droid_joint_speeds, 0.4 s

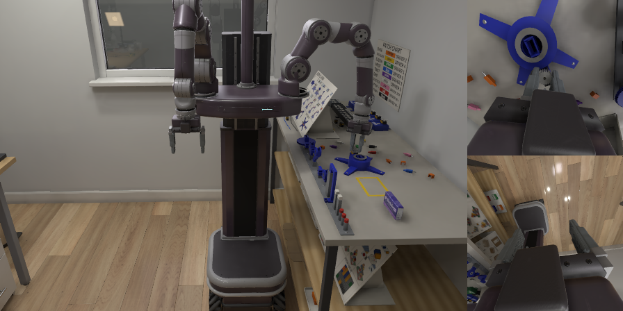R joints 8 17 25 122 0 16 -8, 343 -229 192, 0 0 -100, 0 -100 0, 94. L joints 95 29 54 89 27 15 -153, 63 483 60, 12 -8 -99, -52 -86 0, 25. Torso joints 796. Base. Camera 1550 -84 725, -91 1 -42, 2 100 -1

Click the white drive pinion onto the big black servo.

[-0.01, 0.00, 0.00, 0.00, -0.01, 0.00, 0.02, 0.00, 0.00, 0.07, 0.02, -0.08, 0.02, -0.01, -0.02, 1.00, 0.000, 0.000, 0.000, 0.000]
